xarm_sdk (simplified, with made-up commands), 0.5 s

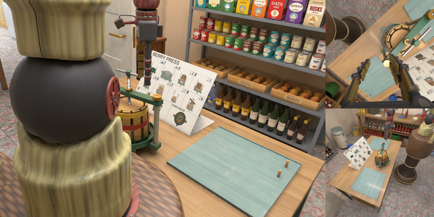R 489 242 352, 1 0 -100, 69 72 1, 60. Base. Camera -144 -268 678, 72 50 -48, 59 -81 4
arm.set_servo_cartesian([488.7, 242.4, 351.7, 179.6, 0.4, 136.4])
arm.set_gripper_position(383)
base.move(0.0, 0.0, 0.0)

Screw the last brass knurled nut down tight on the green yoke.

arm.set_servo_cartesian([433.4, 248.2, 392.5, 180.1, 0.3, 154.2])
arm.set_gripper_position(451)
